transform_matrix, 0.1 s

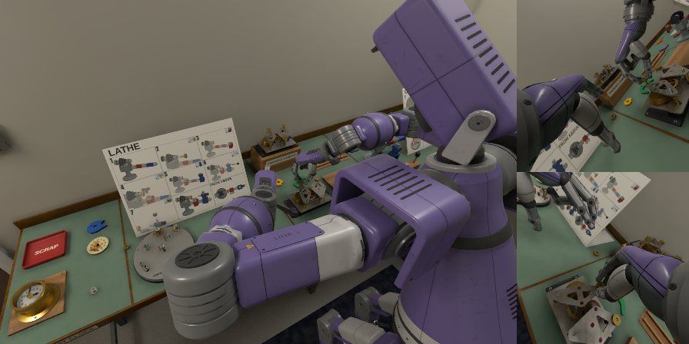R 433 65 88, -6 9 -99, 84 54 0, 10, tips 14 33 124, 24 58 126, 7 58 125, -10 43 55. L 419 216 120, 42 -19 -89, -74 49 -45, 96, tips 15 12 123, 24 -105 124, 6 -106 125, -10 -40 66. Base. Camera -74 507 713, 66 -34 -67, -46 -89 0
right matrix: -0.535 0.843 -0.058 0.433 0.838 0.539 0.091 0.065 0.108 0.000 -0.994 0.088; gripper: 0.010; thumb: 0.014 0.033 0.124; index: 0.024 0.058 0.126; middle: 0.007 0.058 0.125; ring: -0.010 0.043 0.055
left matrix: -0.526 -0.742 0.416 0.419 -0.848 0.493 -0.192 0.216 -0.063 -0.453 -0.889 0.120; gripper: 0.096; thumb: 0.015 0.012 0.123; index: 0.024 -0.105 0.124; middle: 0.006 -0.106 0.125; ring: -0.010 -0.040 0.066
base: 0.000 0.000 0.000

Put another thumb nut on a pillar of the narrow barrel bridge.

right matrix: -0.536 0.843 -0.058 0.432 0.838 0.539 0.091 0.064 0.108 0.000 -0.994 0.085; gripper: 0.000; thumb: 0.016 0.041 0.122; index: 0.023 0.053 0.124; middle: 0.006 0.055 0.124
left index: 0.024 -0.106 0.124; middle: 0.005 -0.106 0.125
